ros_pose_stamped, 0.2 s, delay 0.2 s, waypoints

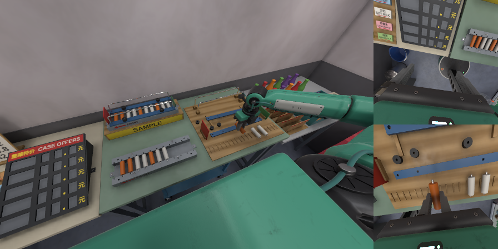R 409 -462 941, 0 0 -100, -1 -100 0, 20. L 352 412 1173, 0 0 -100, 0 -100 0, 110. Base. Head -22 50. Camera 124 -29 1475, 60 -24 -77, -37 -93 0
right_pose: {position: {x: 0.4093, y: -0.4624, z: 0.9412}, orientation: {x: 1.000, y: -0.006, z: -0.001, w: 0.001}}
right_gripper: {position: 0.0205}
left_pose: {position: {x: 0.3519, y: 0.4123, z: 1.1733}, orientation: {x: 1.000, y: 0.000, z: -0.001, w: 0.000}}
left_gripper: {position: 0.1100}
base: {forward: 0.0000, left: 0.0000, turn_left: 0.000}
head: {pan: -0.384, tilt: 0.871}

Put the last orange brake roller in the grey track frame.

right_pose: {position: {x: 0.4209, y: -0.3269, z: 0.9612}, orientation: {x: 1.000, y: -0.005, z: -0.001, w: -0.001}}
right_gripper: {position: 0.0115}
left_pose: {position: {x: 0.3518, y: 0.4123, z: 1.1734}, orientation: {x: 1.000, y: 0.000, z: 0.000, w: 0.001}}
base: {forward: 0.0002, left: -0.0002, turn_left: 0.000}
head: {pan: -0.383, tilt: 0.871}
